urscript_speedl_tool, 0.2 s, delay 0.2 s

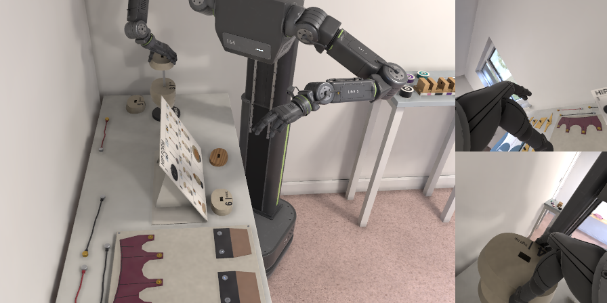R -250 839 1735, -7 95 30, 98 1 20, 81, tips 13 -11 103, 17 94 101, 4 94 103, -11 91 102, -24 87 86. L 134 722 1047, -56 79 -25, 54 57 62, 81, tips 13 10 103, 20 -89 104, 5 -89 105, -8 -33 56, -18 -33 50. Base. Camera 1124, 2 60 80, 100 -4 0

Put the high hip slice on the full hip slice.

speedl(in_tool([-0.007, 0.003, 0.025, 0.00, 0.00, 0.00]), a=5) # right
rq_move(10) # right
set_thumb([0.000, 0.000, 0.000]) # right
set_index([0.000, 0.000, 0.000]) # right
set_middle([0.000, 0.000, 0.000]) # right
set_ring([0.000, 0.000, 0.000]) # right
set_little([0.000, 0.000, 0.000]) # right
speedl(in_tool([0.000, 0.000, 0.000, 0.00, 0.00, 0.00]), a=5) # left
rq_move(0) # left
set_thumb([0.000, 0.000, 0.000]) # left
set_index([0.000, 0.000, 0.000]) # left
set_middle([0.000, 0.000, 0.000]) # left
set_ring([0.000, 0.000, 0.000]) # left
set_little([0.000, 0.000, 0.000]) # left
set_base([0.000, 0.000, 0.00])
